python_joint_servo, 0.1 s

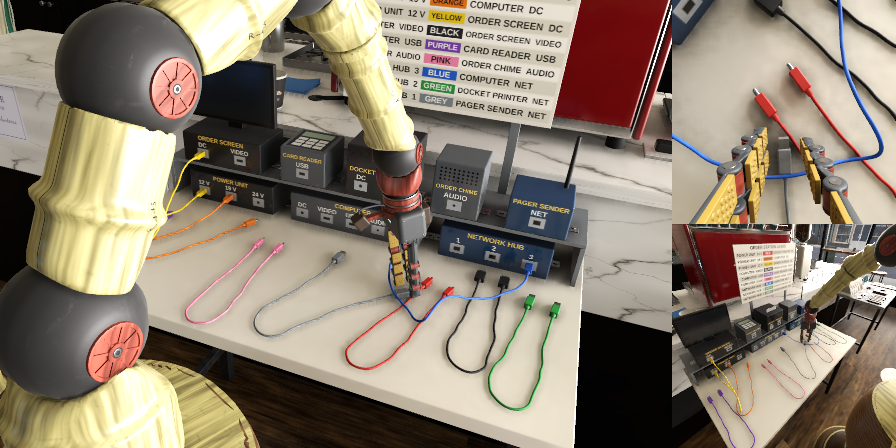R joints -11 26 35 83 -14 29 50, 664 86 34, 16 -9 -98, -46 -89 1, 35. Torso joints 171. Base. Camera -83 -434 682, 62 60 -51, 71 -70 3
arm.servo_j([-0.185, 0.452, 0.603, 1.444, -0.249, 0.505, 0.869])
arm.gripper.move(0.035)
torso.move(0.171)
base.move(0.000, 0.000, 0.000)

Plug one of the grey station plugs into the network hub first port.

arm.servo_j([-0.203, 0.429, 0.630, 1.476, -0.272, 0.469, 0.911])
arm.gripper.move(0.024)
